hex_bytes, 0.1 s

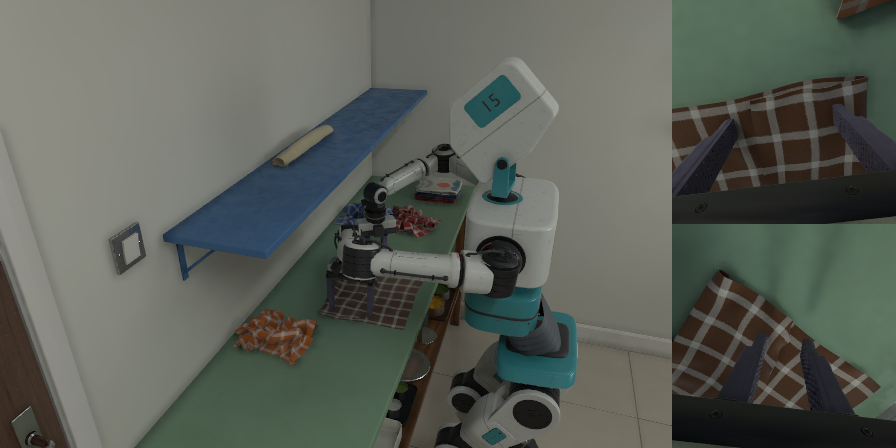R 100 948 1604, 0 100 0, 98 0 20, 40. L 8 983 1388, -2 100 0, -93 -2 36, 112. Base. Camera 999, -2 44 90, 100 4 0

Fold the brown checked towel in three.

7CB8797EB8028048B4AFC7FF7E278E8008008000D0800800800
